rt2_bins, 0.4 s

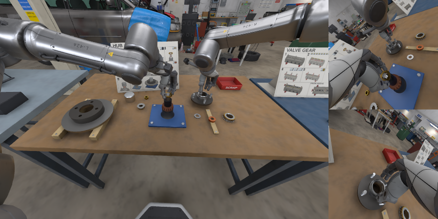R 673 -201 84, 0 0 -100, 71 -70 0, 55, tips 13 16 134, 25 87 136, 7 86 136, -11 44 71. L 548 -1 140, 0 0 -100, -82 57 0, 29, tips 14 -26 134, 26 -72 136, 7 -70 135, -11 -47 60. Base. Camera 140 2 414, 74 2 -67, 3 -100 0

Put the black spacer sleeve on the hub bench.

0 104 165 192 127 128 154 143 127 130 128 128 126 127 128 127 127 128 128 127 131 151 173 128 128 128 219 128 128 128 128 128 128 128 127 129 128 128 128 128 128 128
